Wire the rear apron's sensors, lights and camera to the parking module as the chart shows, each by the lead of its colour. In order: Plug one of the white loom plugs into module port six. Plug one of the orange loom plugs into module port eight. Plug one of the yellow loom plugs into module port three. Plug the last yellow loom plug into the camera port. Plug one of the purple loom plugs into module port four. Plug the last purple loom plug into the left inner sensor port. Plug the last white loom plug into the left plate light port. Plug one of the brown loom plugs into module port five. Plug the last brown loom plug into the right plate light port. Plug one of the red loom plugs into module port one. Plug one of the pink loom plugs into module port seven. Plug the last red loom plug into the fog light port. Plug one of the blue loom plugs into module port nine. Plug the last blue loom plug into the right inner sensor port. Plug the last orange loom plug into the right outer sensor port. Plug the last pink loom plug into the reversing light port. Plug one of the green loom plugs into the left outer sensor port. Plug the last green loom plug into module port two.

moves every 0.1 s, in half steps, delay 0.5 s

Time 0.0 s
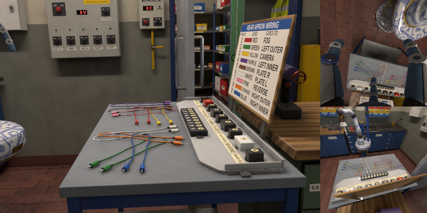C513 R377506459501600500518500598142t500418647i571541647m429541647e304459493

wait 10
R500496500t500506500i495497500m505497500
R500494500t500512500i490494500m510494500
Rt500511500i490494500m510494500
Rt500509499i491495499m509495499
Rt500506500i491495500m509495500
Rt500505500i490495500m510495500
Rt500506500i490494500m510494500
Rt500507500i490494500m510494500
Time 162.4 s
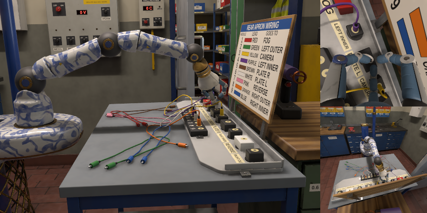C513 R561570570545582535569493428018t500484633i515508632m485508632e452508545

Rt500499500i496497500m504497500
Ri495497499m504497500
Rt500503498i498499498m501500499
Rt500506497i496498496m503499497
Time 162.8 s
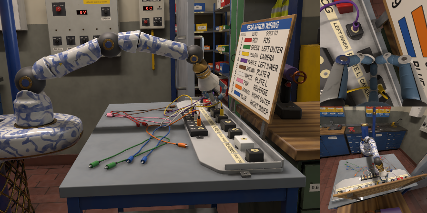C513 R561571570545582535569493428008t500489633i510506633m489506633e452508545

R502502501
Rt500504498
Rt500504498
hold
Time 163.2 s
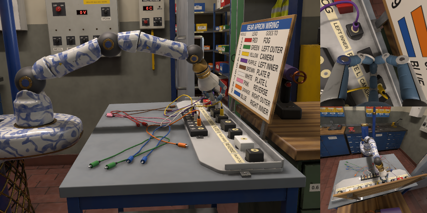C513 R561570570545582535569493428003t500489633i508504634m493503633e452508545

hold
R501506498t500505497i496497496m504498497
R503512499
R504518498
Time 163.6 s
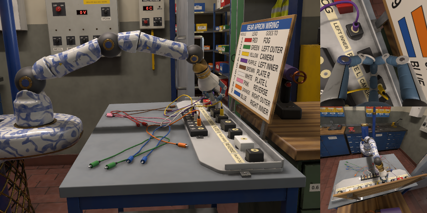C513 R561571570545582535569493428002t500491633i508506633m493504632e452508545

R505522496
R507524500m502497499
R508526503
R503528507
R498528506
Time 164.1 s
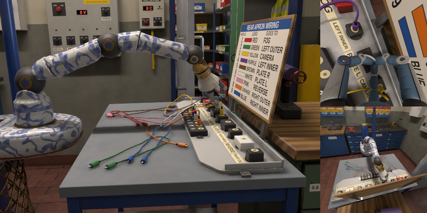C513 R561571570546582535569493428002t500491633i509506632m494505630e453509545

R495528504
R494528498
R497528493
R504528491
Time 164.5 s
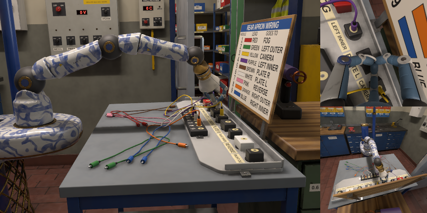C513 R562572570546581535569492428002t500492631i510507632m495505629e453510545

R508526496
R508524503
R504524505
hold
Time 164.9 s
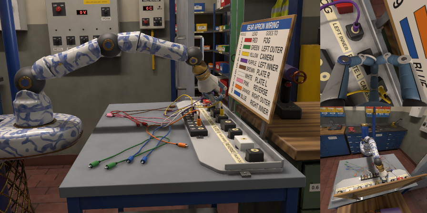C513 R561572570546581535569492428003t500492631i512506632m495505630e452508545

hold
R502510501t500503500
R502498501
R502494501
